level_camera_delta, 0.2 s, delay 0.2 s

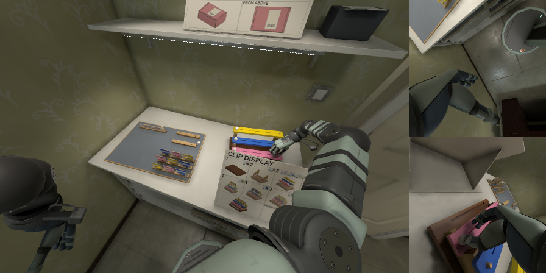R 405 618 452, 2 100 2, -99 2 -13, 26, tips 14 20 104, 20 58 106, 5 59 106, -8 34 55. L -316 382 6, -9 56 -83, 27 -78 -56, 81, tips 13 10 103, 18 -89 104, 3 -90 105, -11 -90 102. Base. Head -26 47. Camera 719, 0 73 68, 100 0 0

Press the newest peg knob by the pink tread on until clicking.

R501503498499500502499t497501501i500500500m500500500r500500500 L503499505500500500500 B500500500
